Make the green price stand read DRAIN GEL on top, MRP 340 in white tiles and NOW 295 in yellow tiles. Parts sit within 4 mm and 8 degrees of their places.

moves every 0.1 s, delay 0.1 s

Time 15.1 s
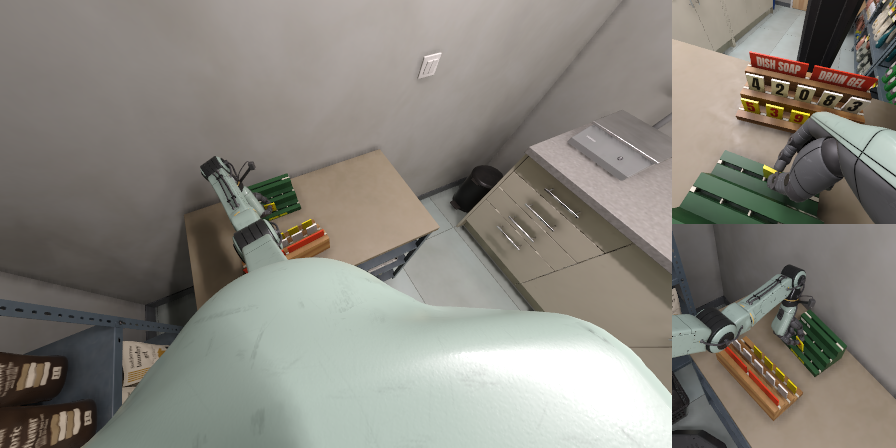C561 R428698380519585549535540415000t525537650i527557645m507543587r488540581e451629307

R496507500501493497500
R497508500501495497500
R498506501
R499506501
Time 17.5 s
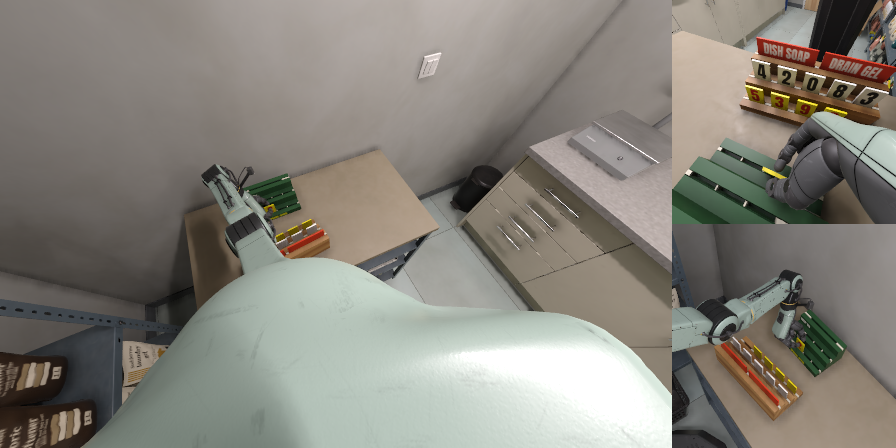C561 R426705382518584551542541419002t524530649i527560647m507543587r488540581e448624309

R500489499500502500500
R500480498500504500500
R502483496499510500500
R503491493499516500500
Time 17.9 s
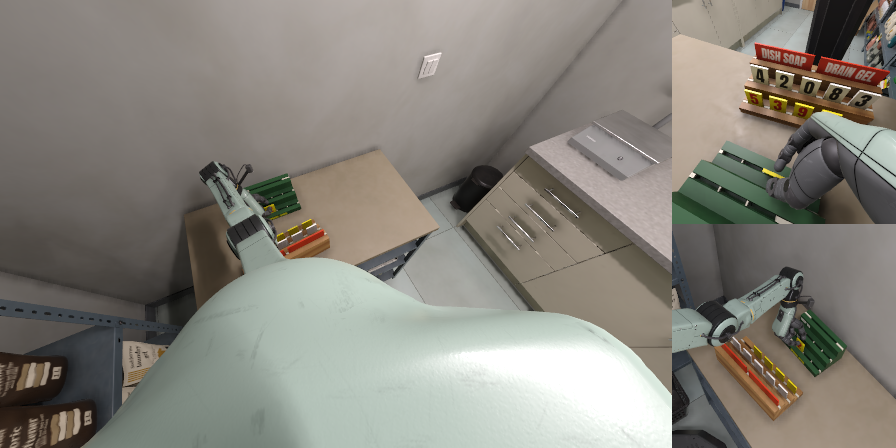C561 R426701381519584551540541418002t524531649i527560647m507543587r488540581e449626308

R503495493499518501500
R504497493499519501500
R503497494499519501500
R503497493498519501500
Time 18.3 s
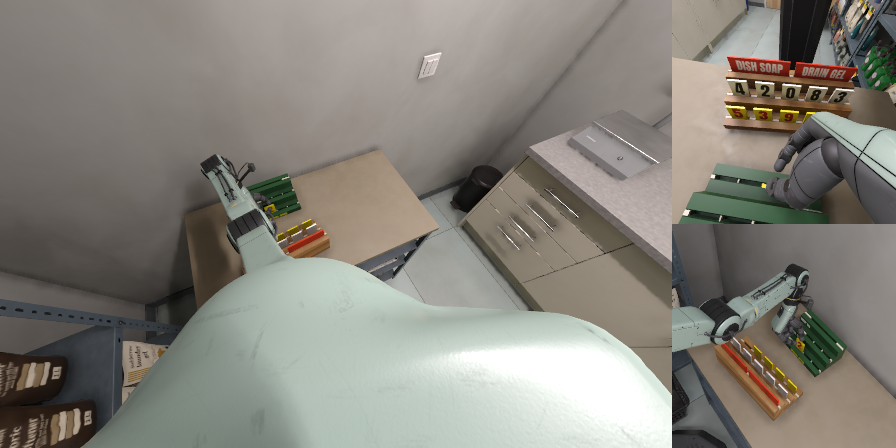C561 R428698378530585543517540410002t524531649i527560647m507543587r488540581e449623311

R503498493498519501500
R503498494499519501500
R503498494499519501500
R504499494499518501500
